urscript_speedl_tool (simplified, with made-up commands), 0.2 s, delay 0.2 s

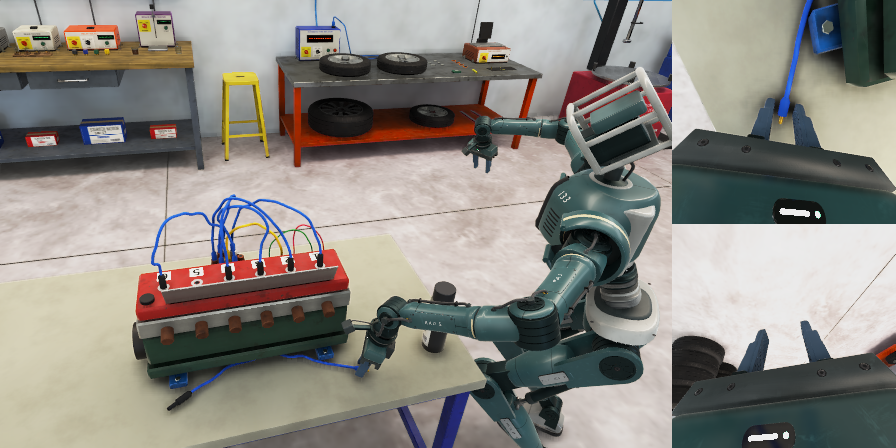R 643 823 1743, 25 94 23, -68 0 74, 46. L 108 938 789, -28 96 6, 20 0 98, 27. Base. Camera 954, 3 54 84, 100 -5 0

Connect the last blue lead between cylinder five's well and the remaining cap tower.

right: speedl(in_tool([0.000, 0.000, 0.000, 0.00, 0.00, 0.00]), a=5)
right: rq_move(149)
left: speedl(in_tool([0.000, 0.000, 0.000, 0.00, 0.00, 0.00]), a=5)
left: rq_move(255)
set_base([0.000, 0.000, 0.00])
